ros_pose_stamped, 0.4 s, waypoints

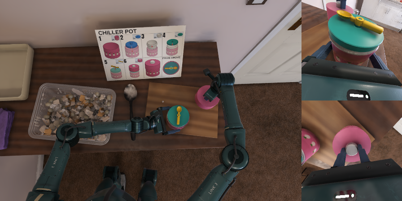R 599 -402 956, 1 0 -100, 77 -63 0, 36. L 471 -237 907, 26 -88 -39, -96 -29 0, 109. Base. Camera 293 -130 1904, 26 2 -97, 8 -100 0
right_pose: {position: {x: 0.5987, y: -0.4018, z: 0.9563}, orientation: {x: -0.904, y: -0.427, z: -0.003, w: 0.001}}
right_gripper: {position: 0.0364}
left_pose: {position: {x: 0.4715, y: -0.2366, z: 0.9068}, orientation: {x: 0.667, y: -0.498, z: 0.445, w: 0.330}}
left_gripper: {position: 0.1091}
base: {forward: 0.0000, left: 0.0000, turn_left: 0.000}

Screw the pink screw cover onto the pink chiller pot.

right_pose: {position: {x: 0.5923, y: -0.3898, z: 1.0754}, orientation: {x: -0.865, y: -0.502, z: -0.005, w: 0.001}}
right_gripper: {position: 0.0000}
left_pose: {position: {x: 0.4715, y: -0.2366, z: 0.9068}, orientation: {x: 0.668, y: -0.498, z: 0.444, w: 0.330}}
left_gripper: {position: 0.1000}
